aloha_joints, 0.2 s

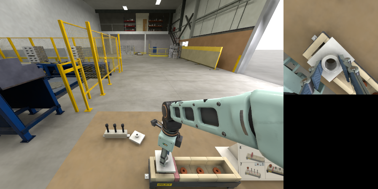R joints -14 -15 -8 139 -3 56 -50, 280 22 171, 0 -1 -100, 85 -53 0, 45. Torso joints 338. Base. Camera 11 135 653, 89 0 -46, 0 -100 0
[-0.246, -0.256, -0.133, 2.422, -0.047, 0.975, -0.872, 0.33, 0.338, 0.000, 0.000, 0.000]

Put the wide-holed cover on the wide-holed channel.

[-0.257, -0.269, -0.134, 2.458, -0.038, 0.959, -0.893, 0.24, 0.338, 0.000, 0.000, 0.000]
